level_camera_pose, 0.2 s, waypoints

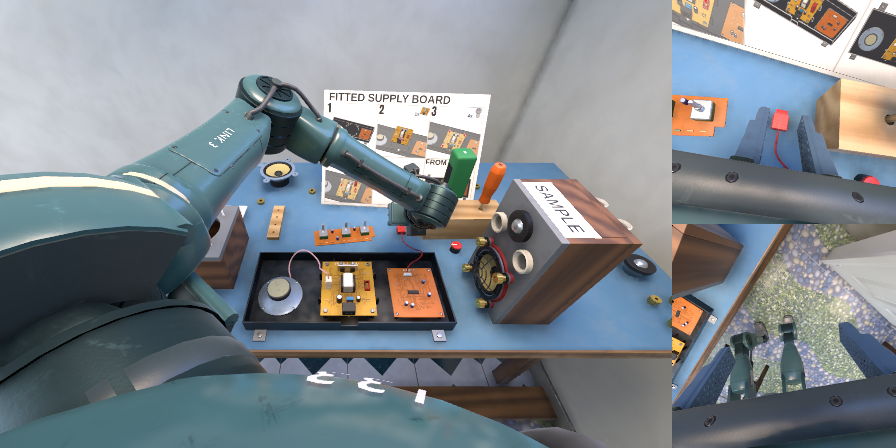R 389 217 104, 0 100 0, 77 0 -64, 110. L 168 465 489, 2 76 65, 100 0 -3, 31. Base. Head 40 45. Camera 525, 0 70 71, 100 0 0
R597554276500600500577500436110 L542616372502576565600500497031 B500500500 E500500

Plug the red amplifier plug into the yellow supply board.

L542617372502576565600500497031
